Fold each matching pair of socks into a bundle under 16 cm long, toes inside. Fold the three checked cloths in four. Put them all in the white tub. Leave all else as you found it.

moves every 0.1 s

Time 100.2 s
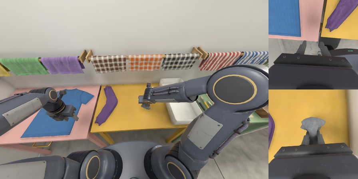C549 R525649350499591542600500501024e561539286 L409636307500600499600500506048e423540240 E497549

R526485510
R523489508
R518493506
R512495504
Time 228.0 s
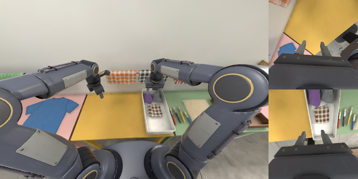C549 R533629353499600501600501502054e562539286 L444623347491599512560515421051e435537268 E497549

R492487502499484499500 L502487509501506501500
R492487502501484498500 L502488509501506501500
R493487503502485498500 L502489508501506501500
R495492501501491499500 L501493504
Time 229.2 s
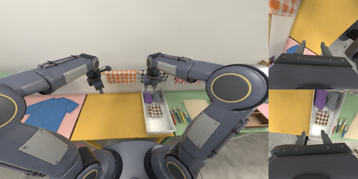C549 R530623355501600502596498528054e561540286 L445618351491598515551517416054e436537269 E497549

hold
R496493501503493498500 L502494504500503500500
R492487503505487496500 L503489509500506499500
R489484505505484496500 L504486512500506499500
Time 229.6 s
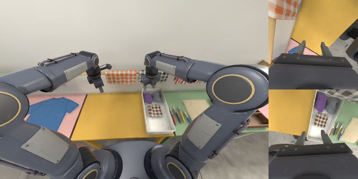C549 R528620356504600507592493539054e560539286 L446615354492599515547517413054e436537270 E497549

R489485506505484496500 L504486513500506500500
R489486507505485496500 L504487513499506500500
R489486507505485496500 L504487513499506500500
R488485508505484496500 L504486514500506500500
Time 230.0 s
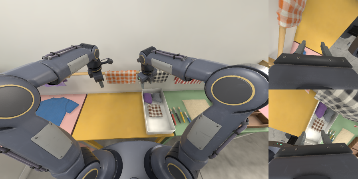C549 R523614360508599515580485558054e559539285 L447609360494599514539516409054e438538275 E497549

R488486508505485496500 L504486514500506500500
R487486508506485496500 L504487515500505500500
R486486509506484496500 L505487516500506500500
R487486510505485496500 L505487516500506500500
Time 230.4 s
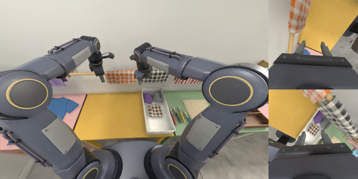C549 R517608364509596525564475573054e557539286 L449604367495599515531516406054e441540280 E497549

R487486511505485496500 L504487516500506500500
R487487511505485496500 L504488516500506500500
R487488511505485496500 L504489516500506500500
R487488512505485497500 L504489516500505500500
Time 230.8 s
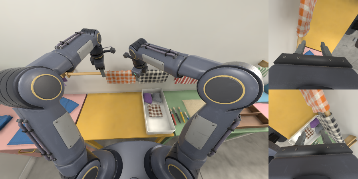C549 R511603369508594533545467583054e555539287 L451599375496599515523515404054e443542287 E497549

R487489513505485497500 L504490516500505500500e510508518
R489490513506485496500 L504491516500506500500
R489491514506484496500 L503492516500506500500
R488492514505484496500 L502493515500506499500
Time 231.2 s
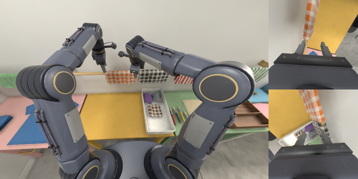C549 R506599375504591542523458588054e553540289 L452596382498599514515515402054e447546294 E497549

R489493515505485496500 L502494515500506500500
R490494516505485496500 L502495515500506500500
R492496516505485497500 L502497514499506500500
R493501517502488497500 L501502513497505500500
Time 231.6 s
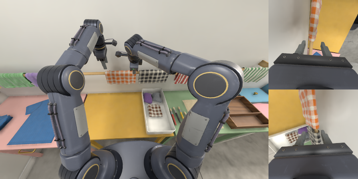C549 R502597382500588548502452588054e552542292 L453594388499599513506513401054e448551302 E497549

R494507517498491498500 L500509511495503500500
R494518519495495499500 L500522509493501499500
R496526518493498499500 L500531507492501499500
R498523513493500500500 L500527503493500500500
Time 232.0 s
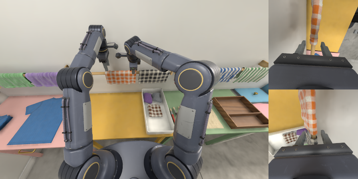C549 R500605390499591540495460591054e548546301 L452604392500600503504503400054e449560312 E497549

R499515508495500500500 L500518501496500500500
R500506502 L501508499
hold
L500499498500500500500
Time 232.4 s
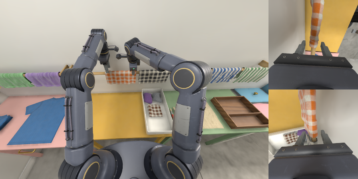C549 R500608391499593538495462592054e546549305 L452608393500600500504500400054e450563315 E497549

hold
hold
L500499498500500500497
R500500499499500500500 L500499498500500500497
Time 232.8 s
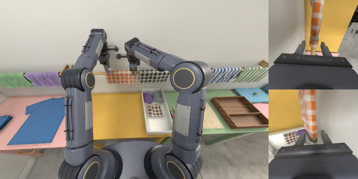C549 R500608392499593538495462592054e546549305 L452608393500600500504500400054e449563315 E497549

R501500500497500500495 L500500497499500500500
R502501501495501501500 L500502497498499500500
R502503501494501501493 L499504496497499501496
R501504501495500500500 L499505496
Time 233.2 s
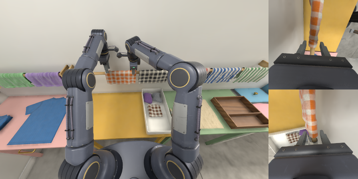C549 R500609392498595531496469595047e545551308 L452609392500600497505497400047e450564316 E497549

R501504501 L500505497499500500500
R500504501499500500500 L500504497
R500504501 L501505498
R500504501 L501505498
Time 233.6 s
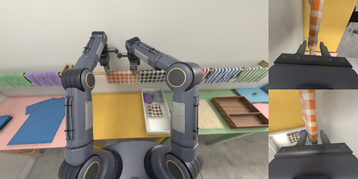C549 R500611393498596529496471596047e544553310 L452611391500600496505496400047e449563315 E497549

R501505501 L501505498
R501505500 L500505498
R500505500 L500505499
R500505500 L500505498
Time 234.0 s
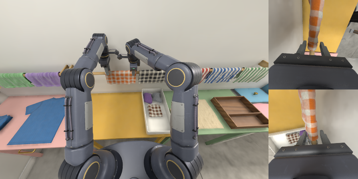C549 R500614394498596529496471596047e544554311 L452614391500600496505496400047e449563315 E497549

R501505500 L500505498
R501505500 L500505498
R500505500 L500504499
R500505500 L500504499
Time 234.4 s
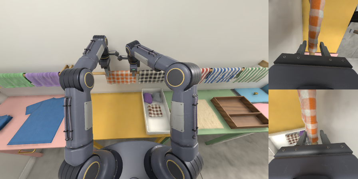C549 R500616394498596529496471596047e544554311 L452616391500600496505496400047e449563315 E497549

L501503499
hold
hold
hold
R500500499500500500497 L500500498500500500497
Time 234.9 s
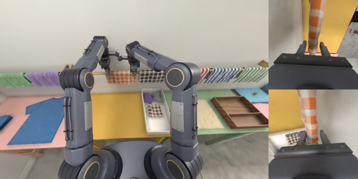C549 R500617395498596529496471596047e544554312 L452617391500600496505496400047e449562315 E497549

hold
L500499499
R501499498500500500497
L500499499500500500497
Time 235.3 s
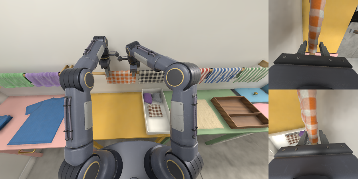C549 R500617395498596529496471596041e544554312 L452617391500600496505496400044e449563315 E497549

R501499499500500500497
R500499499 L501499498500500500497
R500499499500500500497
L500499498500500500497
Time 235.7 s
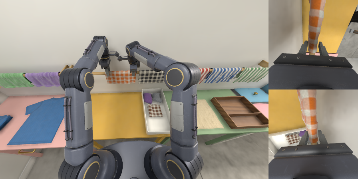C549 R500617395498596529496471596035e544555312 L452617391500600496505496400035e449563315 E497549

R501499498501500500497 L500500499
L500500499500500500497
R500499499500500500497
L500499498500500500497
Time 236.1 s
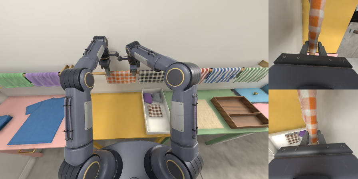C549 R500617395498596529496471596029e544554311 L452617391500600496505496400029e449563315 E497549

R500500499500500500497 L500499499
L500499499501500500497
R501499499500500500497
L501499498500500500497
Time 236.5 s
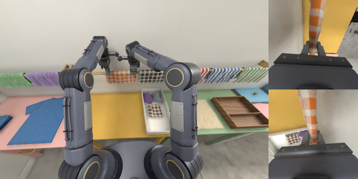C549 R500617395498596529496471596025e544554312 L452617392500600497505497400025e449562315 E497549

hold
L501499498500500500497
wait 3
R501499499
R501498498 L501498498
hold
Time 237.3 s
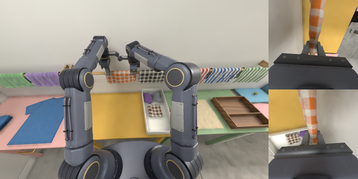C549 R500617394498596529496471596025e544554311 L452617391500600497505497400024e449562314 E497549

R501497498500500500497 L501496498
R501496497 L501495498
R500495497 L501494498
R500494497 L501494498
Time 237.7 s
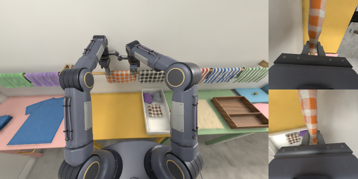C549 R500616394499596529496471596025e544554311 L452616391500600496505496400024e449562314 E497549

R500494497 L501493498
R500494497 L500493498
R501494497 L500495498
R501494497 L500496498
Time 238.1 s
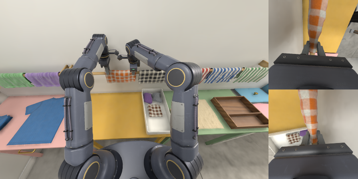C549 R500614393498596529496471596025e544554310 L452614391500600497505497400024e449562314 E497549

L500496498
R500496497 L500496498
L500497498
R500497498 L500499498499500500497
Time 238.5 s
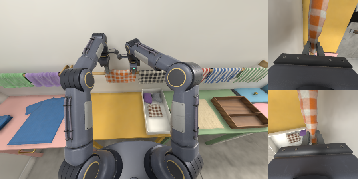C549 R500613393498596529496471596022e544553310 L452613391500600497505497400022e449563315 E497549

R501498498500500500497 L500499499
L501498499
R501498498 L501497498
R500498498500500500497 L501498498500500500497
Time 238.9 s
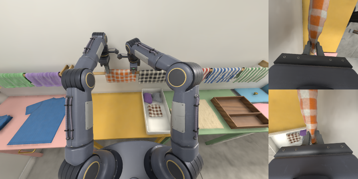C549 R500612393498596529496471596020e544553310 L452612392500600496505496400019e449564316 E497549

R500498498 L500498499
R500498498500500500497 L500498499500500500497
hold
R501498498500500500497 L500498498500500500497
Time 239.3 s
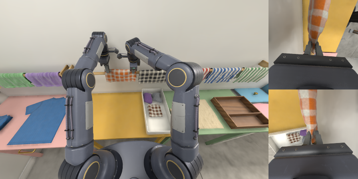C549 R500612393498596529496471596013e544553310 L452611392500600496505496400011e449564316 E497549

hold
R500498498500500500497 L500498498501500500497
L501498499
R500498499500500500497 L501498499500500501497
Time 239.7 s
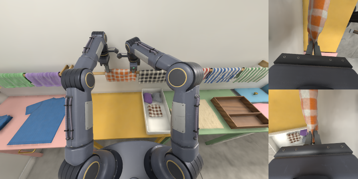C549 R500611393498596529496471596008e544553310 L452611392500600497505497400006e449564316 E497549

hold
R501500498 L500499498
R501500498
R501499498 L500498498
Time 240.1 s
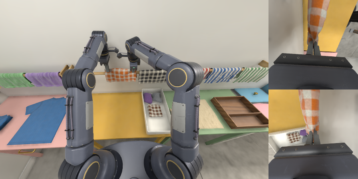C549 R500610393498596529496471596004e544553310 L452610392500600496505496400003e449564316 E497549

L501498498500500500508
R500499498
R500499498 L501499498
R500498498 L500498498
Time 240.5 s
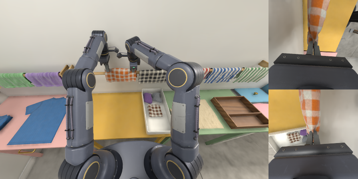C549 R500610392499596529496471596003e544553309 L452610392500600496505496400003e450564316 E497549

R501498499
R501497499 L500497499
R501497498
R500497498 L500497498
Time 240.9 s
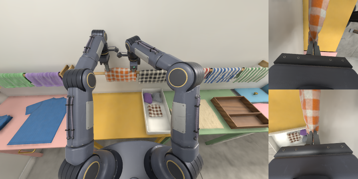C549 R500609392498596529496471596003e544552309 L452609392500600496505496400003e450565316 E497549

R500497498 L500497498
hold
hold
hold
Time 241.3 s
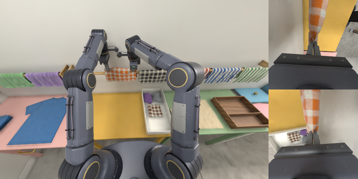C549 R500609392498596529496471596003e544552309 L452609392500600496505496400003e450565316 E497549

hold
hold
hold
hold
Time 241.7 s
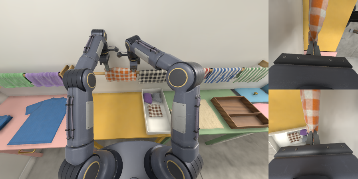C549 R500609392498596529496471596003e544552309 L452609392500600496505496400003e450565316 E497549

hold
hold
R500496496501500500497 L501496495501500500504
R501492493 L501492492503500500500
R501487488501500500500 L501487486505500500500
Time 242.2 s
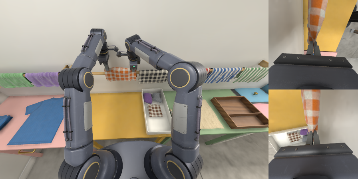C549 R500607390499595530496470595003e545551308 L452607390500600499505499400003e449561314 E497549

R502484485502500500504 L501484481507500500500
R501484480502500500500 L501484475509500500500
R501486476 L501487472509500500500
R501490473 L501490470508500500500
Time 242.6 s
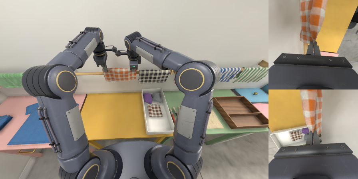C549 R501601382498595532496468595003e548547302 L452601380500599511505511401002e445548297 E497549

R501493470499500500500 L501493468506500500500
R501495467498500500500 L501495466505500500500
R500495466497500500500 L501496466505500500500
R500496466 L501496467505500500500
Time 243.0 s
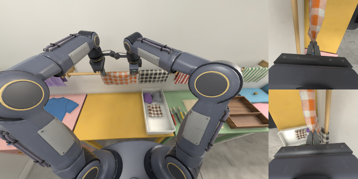C549 R501599369498596529496471595003e553542293 L453599367500598520505520402002e439540280 E497549

R500498467498500500500 L500497468505500500500
R500501470497500500500 L500500470
R500504473496500500500 L500504473500500500500
R500511475496500500500 L500511475497500500500
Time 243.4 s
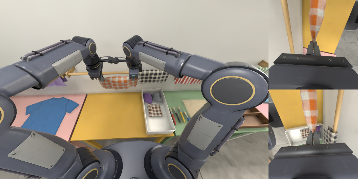C549 R501600357499597525496474597003e557540287 L453600355500597523505523403002e433537267 E497549

R500517475496500499500 L500516475497501500500
R500522476496500499500 L500521476497501500500
R499525477495500500500 L500525477497500500500
R499529478495500500500 L500530478496500500500
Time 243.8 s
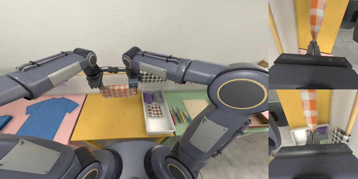C549 R501610348499598519496481598003e558539285 L452610346500598518505518402002e430537262 E497549

R500532478496500500500 L500532478496500500500
R499533479496500500500 L499533479497500500500
R499533480496500500500 L499533480497500500500
R499534480496500500500 L499533480497500500500
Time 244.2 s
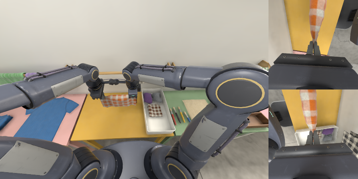C549 R500624340500599514495486599003e558539286 L452624337500599513504513401002e429538260 E497549

R499532481496500500500 L499532481497500500500
R499530480495500500500 L499530481496500500500
R499528481495500500500 L499528481495500500500
R499528481495500500500 L498527481495500500500e507499507
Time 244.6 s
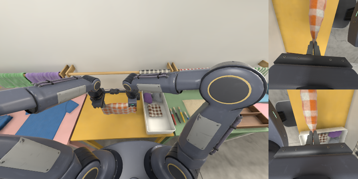C549 R499637332500600507496493600003e556540288 L451637330500600507505507400002e429538262 E497549

R498529480495500500500e488503507 L498528480495500500500
R498528481495500500500 L498528480495500500500
R497528482495500500500 L497529481495500500500
R498529483494500500500 L498530483495500499500
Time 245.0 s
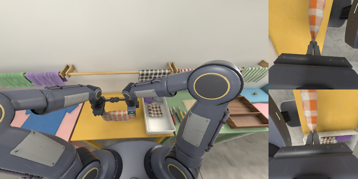C549 R498650324500600500496500600003e551541292 L450650322500600500504500400002e432538267 E497549

R498529484494500500500 L499529484495500499500
R498530485495500500500 L499529485495500500500
R499531486495500500500 L499530487495500500500
R500531490495500500500 L499530490494500500500
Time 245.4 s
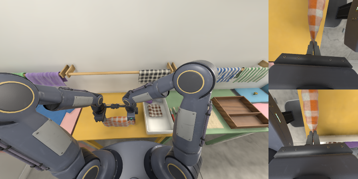C549 R497663319500600492496508600003e545545299 L450663317501600492505492400002e436539277 E497549

R500530492494500500500 L500530492494500500500
R501527494495500500500 L501527494495500500500
R501524495495500500500 L501524495496500500500
R501518497 L500517497496500500500
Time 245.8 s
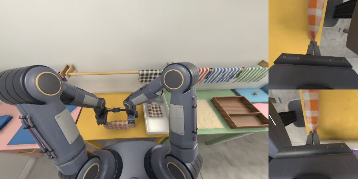C549 R498674317501599484496516599003e540552308 L450674314501599484505484401002e439544290 E497549

R500511498498500500500 L501510498
R500504499 L501504499
hold
hold
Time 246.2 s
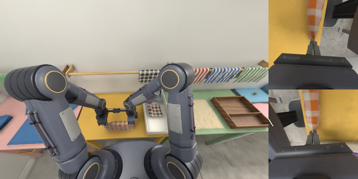C549 R497676316501599483496517598003e538554310 L450676314501599483505483402002e440546294 E497549

hold
R501501500 L500501499499500500500
R501504500499500500500 L500504500
R501508501498500500500 L500508502499500500500
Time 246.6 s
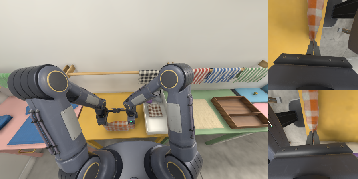C549 R498677317501598482496518598003e538554311 L450677315501598482504482402002e440547295 E497549

R500510503498500500500 L500511503498500500500
R500510504498500500500 L500511504497500500500
R500510506497500500500 L500510506497500500500
R500509508497500500500 L500508508497500500500
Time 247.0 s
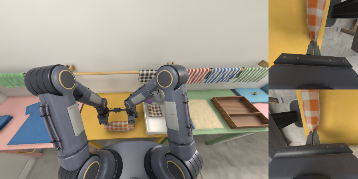C549 R497682319501598478496522597003e537559315 L449682317501597478504478403002e441551302 E497549

R500508510497500500500 L500507511497500500500
R500506512496500500500 L500506512497500500500
R500505513496500500500 L500506513496500500500e503512515
R500506513496500500500 L500506513496500500500e503513515
